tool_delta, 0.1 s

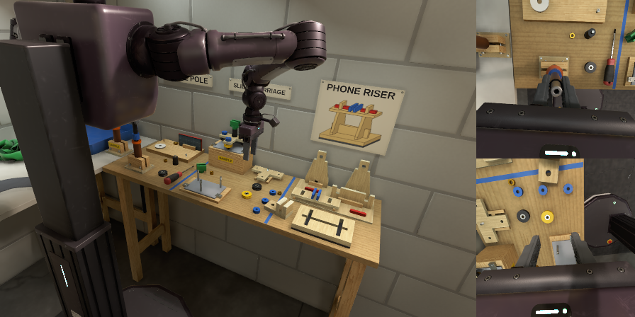R 67 438 934, 0 100 0, -48 0 -88, 50. L -437 412 1170, 13 97 22, 87 0 -50, 18. Base. Camera 649, 2 44 90, 100 -5 0

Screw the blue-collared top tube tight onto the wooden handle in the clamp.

R500501499500500500500 L498499500487500549482 B500500500
